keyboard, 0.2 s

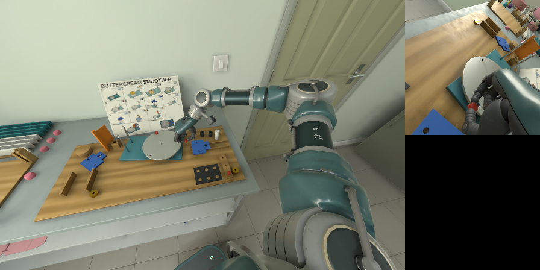R -79 476 415, 1 100 -1, -94 0 -35, 3, tips 18 33 107, 18 58 108, 7 45 63, -10 43 56, -22 42 51. Base. Head -29 46. Camera 550, 0 72 69, 100 0 0

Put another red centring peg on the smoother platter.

> a27 f6 w11 q1 x3
